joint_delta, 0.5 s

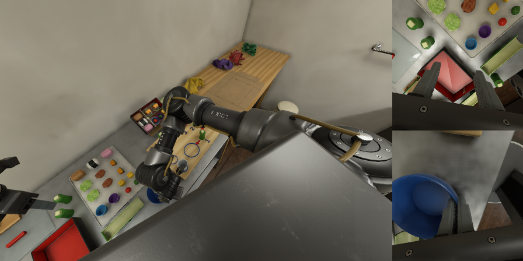R joints 74 -13 -122 115 -69 -32 81, 266 20 37, 8 9 -99, -69 -71 -12, 3. L joints 116 57 -120 135 -75 4 -50, 381 360 255, 0 0 -100, -57 -82 0, 54. Torso joints 878. Base. Camera 113 -35 712, 50 -28 -82, -49 -87 0

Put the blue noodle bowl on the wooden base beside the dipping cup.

R577489548583461554615497 L501500500501499501500500 B500500500
